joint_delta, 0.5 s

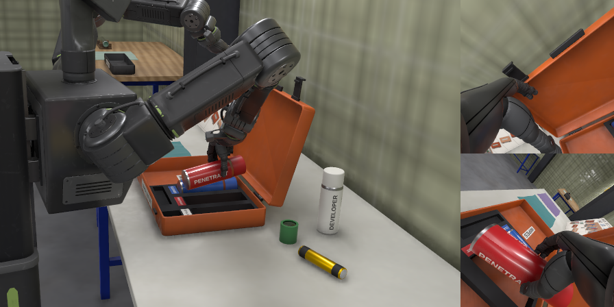R joints 125 10 -132 111 -33 10 141, 414 91 119, 6 8 -100, 4 100 8, 45, tips 13 9 105, 20 67 105, 6 67 105, -9 36 47, -18 35 42. L joints -22 129 36 108 101 -57 45, 517 270 305, 0 0 -100, -100 0 0, 81, tips 13 11 103, 20 -89 104, 5 -90 105, -8 -33 56, -18 -32 50. Torso joints 663. Base. Camera -178 -1089 607, 44 84 -32, 89 -45 5

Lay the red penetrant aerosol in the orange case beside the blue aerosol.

R521426462461543495558485t502531492i499484497m499484495r500500500l500500500 L500500500501500500501500t500500500i500500500m500500500r500500500l500500500 B500500500
